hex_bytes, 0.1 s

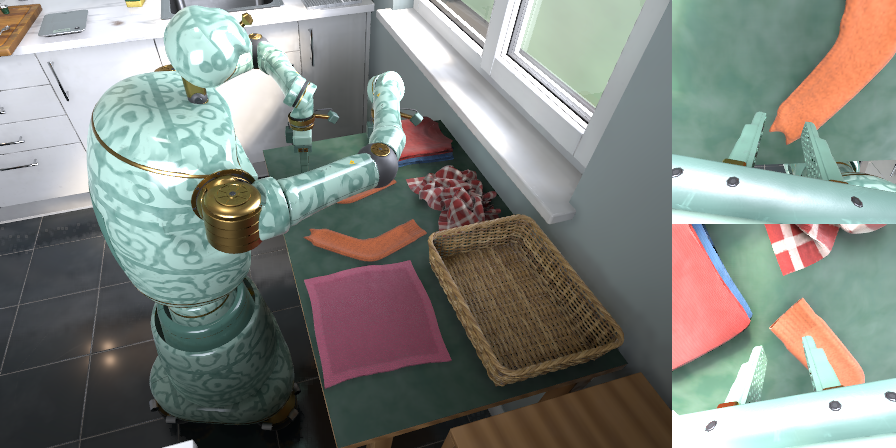R 117 778 989, 1 100 -7, 5 -7 -100, 40. L -100 783 980, -1 100 -7, 5 -7 -100, 40. Base. Camera 840, -1 72 69, 100 2 0

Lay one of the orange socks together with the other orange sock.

7F27EB885800800800A2B7FD7F2882800800800A35800800800
